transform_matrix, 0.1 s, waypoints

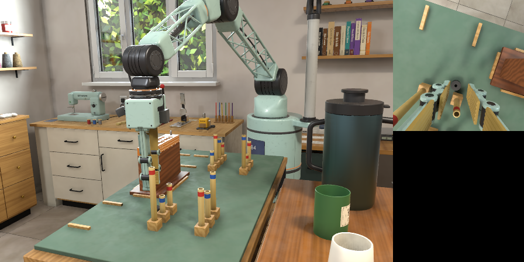R 941 408 115, -1 -1 -100, -71 -71 2, 40. Base. Camera 1357 1271 453, -55 -81 -20, -83 56 -3
matrix: 0.708 -0.707 -0.014 0.941 -0.707 -0.707 -0.010 0.408 -0.003 0.017 -1.000 0.115; gripper: 0.040
base: 0.000 0.000 0.000

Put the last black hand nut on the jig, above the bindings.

matrix: 0.743 -0.669 -0.003 0.944 -0.669 -0.743 -0.005 0.412 0.001 0.005 -1.000 0.084
